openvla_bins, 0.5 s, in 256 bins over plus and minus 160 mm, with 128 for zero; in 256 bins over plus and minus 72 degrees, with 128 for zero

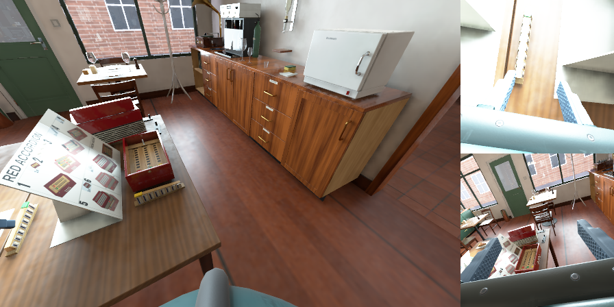R 166 -242 186, -62 -43 66, 79 -31 53, 110. L -594 188 424, -21 35 91, 92 -25 30, 60. Base. Head -4 38. Camera 534, 0 -79 -62

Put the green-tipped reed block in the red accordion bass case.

128 128 128 128 128 128 255 77 115 190 126 123 124 140 128 128 128 128 128
